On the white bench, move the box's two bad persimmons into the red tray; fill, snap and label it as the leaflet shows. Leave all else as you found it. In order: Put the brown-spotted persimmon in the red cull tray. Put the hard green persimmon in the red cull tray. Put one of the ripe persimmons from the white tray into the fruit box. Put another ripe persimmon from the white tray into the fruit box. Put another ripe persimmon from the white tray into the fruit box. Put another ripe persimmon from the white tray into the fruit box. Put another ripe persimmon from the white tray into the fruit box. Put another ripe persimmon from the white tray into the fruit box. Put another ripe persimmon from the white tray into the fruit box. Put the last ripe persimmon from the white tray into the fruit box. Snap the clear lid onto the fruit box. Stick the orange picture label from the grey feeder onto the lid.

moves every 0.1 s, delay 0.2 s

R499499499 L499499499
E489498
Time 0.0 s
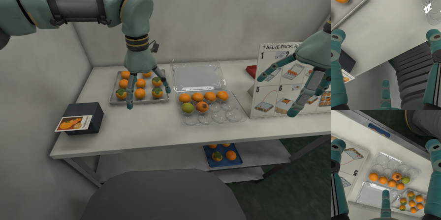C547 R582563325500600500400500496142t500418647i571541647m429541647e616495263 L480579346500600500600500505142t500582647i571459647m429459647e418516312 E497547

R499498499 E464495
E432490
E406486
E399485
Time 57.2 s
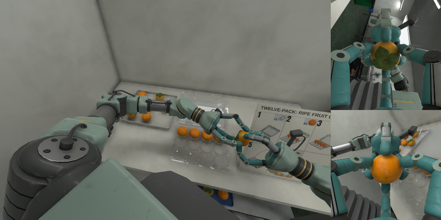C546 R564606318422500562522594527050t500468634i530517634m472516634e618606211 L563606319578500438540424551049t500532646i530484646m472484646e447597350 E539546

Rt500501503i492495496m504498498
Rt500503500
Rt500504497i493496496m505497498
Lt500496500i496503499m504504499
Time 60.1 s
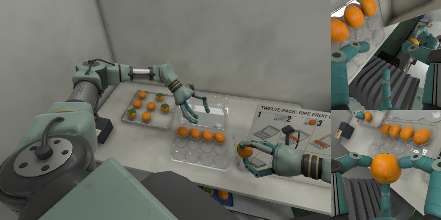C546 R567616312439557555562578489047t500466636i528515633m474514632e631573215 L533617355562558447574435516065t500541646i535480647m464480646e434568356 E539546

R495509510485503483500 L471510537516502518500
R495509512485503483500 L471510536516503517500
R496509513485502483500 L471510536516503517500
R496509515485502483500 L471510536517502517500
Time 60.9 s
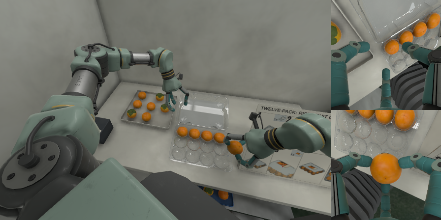C546 R564625319472591530585538462047t500466636i528515633m474514632e621552247 L512626382528593475595470493065t500541646i535480647m464480646e438556358 E539546

R496510520485502483500 L478508528513501514500e517492503
R497509520486502484500 L481506524511501512500
R497508518488502485500 L483505519509501510500
R498506514490502488500 L489502512507501506500
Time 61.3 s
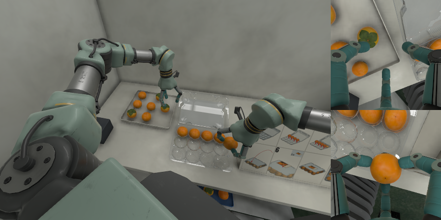C546 R564629326493599512588512455047t500466636i528515633m474514632e607546265 L502630395509599492599490487065t500541646i535480647m464480646e442552358 E539546

R498504510493502491500
R499501504496501495500
Ri495498498
R500499498
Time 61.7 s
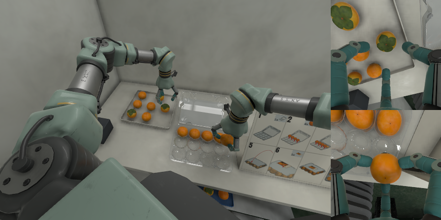C546 R564632332508600499588492452047t500466636i528515633m474514632e592545276 L497632400500600500599500485065t500541646i535480647m464480646e444551358 E539546

hold
R500499499
hold
R500501499 L500501498
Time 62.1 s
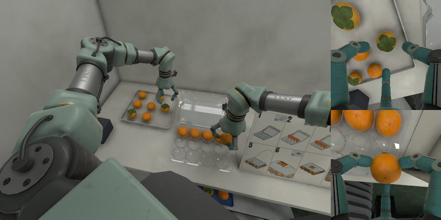C546 R563633333510599497587490452047t500466636i528515633m474514632e590545278 L497632401500600501599500485065t500541646i535480647m464480646e444551358 E539546

R500513499 L500512497499500500500
R501527499 L500525496t500497500i498501500m503501500
R501537499 L500535496i495503499m504502499
R500538499 L500539497i498501500m502501500
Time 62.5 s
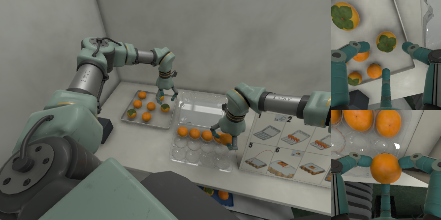C546 R564634333510599497587490452047t500466636i528515633m474514632e590546278 L497634400500600500599500485065t500541646i535480647m464480646e444552358 E539546

R500532499 L500533498t500497499i496502499m504502499
R500523498t500503498i496499499m504498498 L500525498t500497500i498501500m502501500
R500512498t500501500i499499500m502499500 L500513498t500496500i496502500m503502500
Rt500499501i501500501m499500500 L500505497t500496501i497502501m503501501
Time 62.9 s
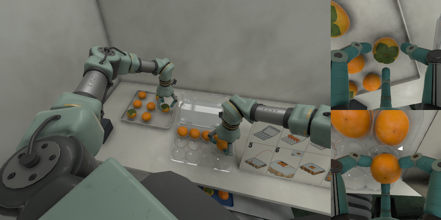C546 R563648333510599497587490452047t500466636i528515633m474514632e588557280 L497648400500600499599500485058t500537646i532482646m468482646e447561358 E539546

R500498498t500497503i502501503m498501501 Lt500496501i497502501m503502501
R500495498t500497504i503502504m497502502 Lt500496500i501500500m503502500
R500488498i502501503m497502503 Lt500498499i497502499m502501499
R500479498t500500499i501501501m497503504 Lt500495498i492505497m506504498
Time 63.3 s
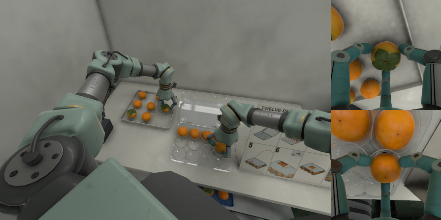C546 R564651333510599497587490452050t500465638i529516634m473515633e588558280 L498650400500600500599500485052t500534647i530483647m470483647e447562359 E539546

R500467498t500501497i500501500 Li491505497m506504498
R500459497502500501500t500500498i501502502m497502504 Lt500495498m507504498
R499456493505499505500t500499500 Lt500495499
R498459488508499510500 L500496498
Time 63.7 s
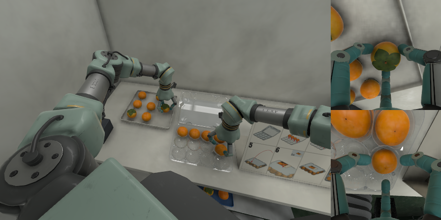C546 R564643333510599498587490452056t500464638i531517637m469518637e590551279 L497651400500600500599500485050t500532646i528483646m471484646e447562358 E539546

R498467485511499513500 L500487498
R497474484512499515500t500500501 L501474498
R497481484512498515500 L502458496499500500500
R496485483512498515500t500499500 L505448492497500498500
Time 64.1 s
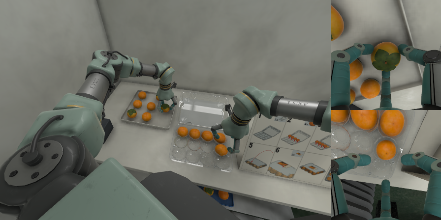C546 R563630330499600508588505453059t500463639i533519639m467519639e602545269 L498649400500600500599500485049t500532646i528483646m471484646e447560359 E539546

R496488483512498515500t500499500 L512447482493499494500
R496489484513498515500 L520454472489498489500
R497490484513498515500 L527466464486498486500
R498490485513499515500 L530478461485498485500
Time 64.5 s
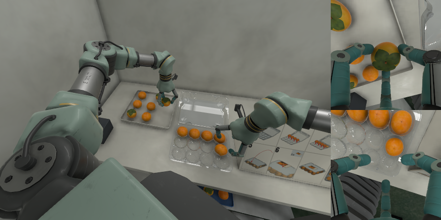C546 R561625326483596520587524457059t500462639i532519639m467519639e612547260 L499634398503600497599497486049t500532646i528483646m471484646e444553358 E539546

R500490485513498515500 L531485460484498484500
R501490486512498515500 L531487459484497484500
R502490487512498515500 L531488459483497484500
R503491487513498515500 L531488459484497484500
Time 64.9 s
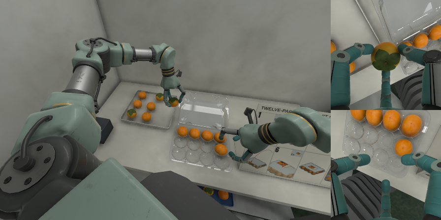C546 R560622322466587534581546464060t500462639i532519639m467519639e622554247 L510625385520596480597477490049t500532646i528483646m471484646e440553358 E539546

R504491488513498515500 L531488459484497483500
R506491488513499515500 L532488458484498483500
R507491489513499514500 L532488458483498483500e500516499
R508491490513499514500 L531488459483498484500e502518499
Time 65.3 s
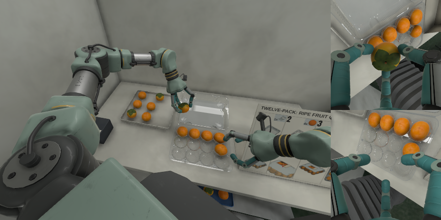C546 R560618318450574546572564474060t500462639i532519639m467519639e628563233 L521621370539584463591458500049t500532646i528483646m471484646e437558357 E539546

R509491491513498515500 L531488459484497484500
R510491491512498515500 L531489459484497484500
R512492492512498515500 L532489458484497483500
R512491493513498515500 L532489458484497483500
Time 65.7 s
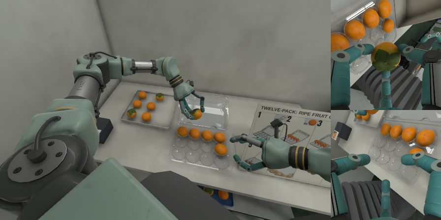C546 R562615315438556555560579487060t500462639i532519639m467519639e630573220 L533617356555566449581442512049t500532646i528483646m472484646e437564357 E539546

R513491493513498515500 L532489458484497483500
R513491493513498515500 L531490458484497484500
R513491493513498514500 L531490459484497484500i494505499
R513491494513499514500 L531490459484497484500
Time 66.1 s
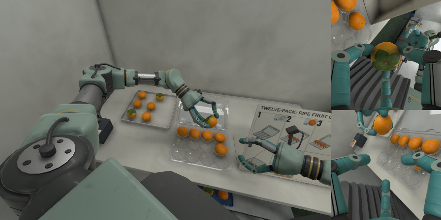C546 R566612313428536560545589500060t500462639i532519639m467519639e629585210 L545613342568543441567431527049t500532646i528483646m472483646e438574356 E539546

R512492494512499513500 L528490463485498485500e517537491
R510493495511499512500 L525491466487498486500e518535490
R508494496509499510500 L521492471489498488500
R505495497507499507500 L517494476491498491500
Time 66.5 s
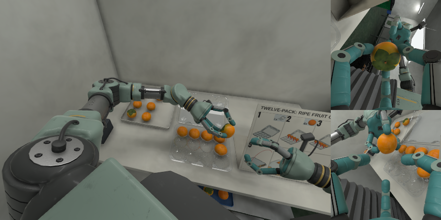C546 R571608312423514563529595514060t500462639i532519639m467519639e624597204 L556609328576518437553427543049t500532646i529484647m472483646e442587353 E539546

R503496498504500504500 L511496485494499494500
R500497498502500502500
L501498497
hold
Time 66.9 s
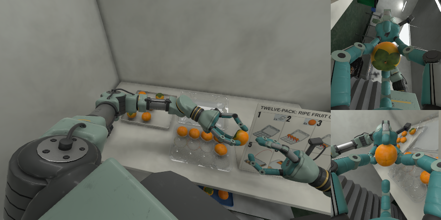C546 R574606311422501562520595523060t500462639i532519639m467519639e621603203 L563607319578502437543427552049t500532646i529484647m472483646e447596350 E539546

hold
R492499505
R485499511 Lt500495498i493504498
R479499515
R479499516
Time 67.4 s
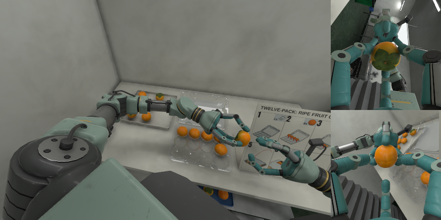C546 R572606311422500562519595524060t500462639i532519639m467519639e620604205 L563606319578500437543427553049t500532646i529484647m472483646e447597350 E539546

R480499513
R485499510500500500500
R490498506
hold
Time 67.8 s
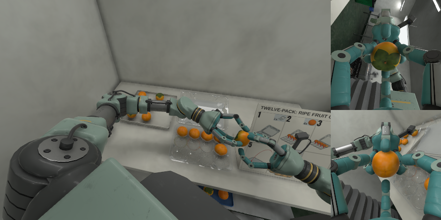C546 R566606316422500562519595524060t500462639i532519639m467519639e619606209 L563606319578500437543427553049t500532646i529484647m472483646e447597350 E539546

hold
Rt500502498i496498495m504498495
Rt500506494i496497494m505498494
Ri496498494m504498494
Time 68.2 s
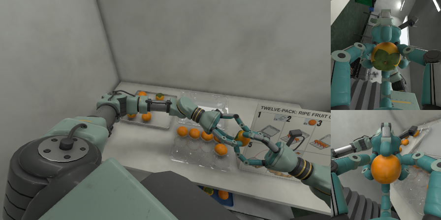C546 R564606318422500562519595524060t500462639i532519639m467519639e618606211 L563606319578500437543427553049t500532646i529484647m472483646e447597350 E539546

Ri496498497m504498497
Ri500500501m499500501
Rt500501499i501500501
Rt500502499
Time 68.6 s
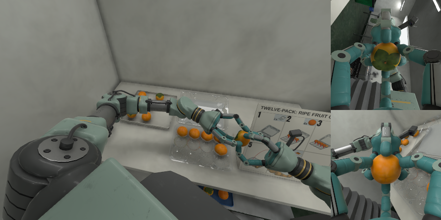C546 R564606318422500562519595524050t500467634i528517633m471517633e618606211 L563606319578500437543427553049t500532646i529484647m472483646e447597350 E539546

Rt500503499
Rt500504500
Rt500500501i497498499m503498499
Rt500502500i494497498m506497498
hold
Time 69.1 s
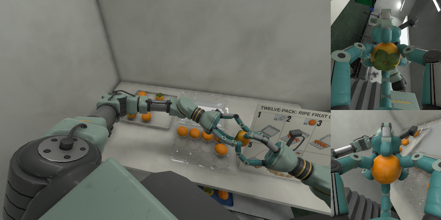C546 R564606318422500562519595524050t500469633i529517634m470517635e618606211 L563606319578500437543427553049t500532646i529484647m472483646e447597350 E539546

Lt500497499i494503498m504504499
Rt500502499i496498498 Lt500499500i498501500m501501500
Lt500501500i501500500m499500500
Lt500502500i502499500m498499500
Ri497498499 Lt500503500i503498500m497498500
Lt500504500i504498500m496497500
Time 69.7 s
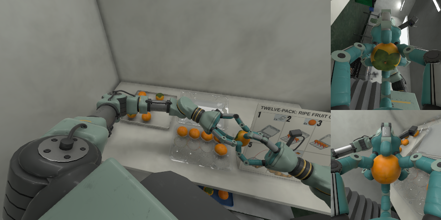C546 R564606318422500562519595524048t500469633i528516634m471516635e618606211 L563606319578500437543427553050t500533646i529483647m471483646e447597350 E539546

Lt500506500i505497499m495497500
hold
Lt500504500
Rt500503499m503497499 Li501499500
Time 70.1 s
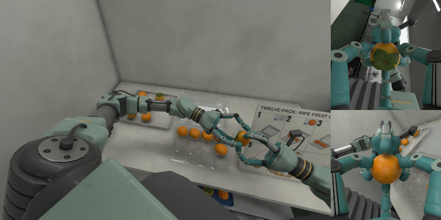C546 R564606318422500562519595524048t500469633i528516634m472516635e618606211 L563606319578500437543427553061t500538646i534480647m467480646e447597350 E539546

R501499498 L498499500m499500500
R508499492 L490499506
R515500485499500499500 L480500513501500501500
R513502484494500494500e513481487 L469502522505500505500
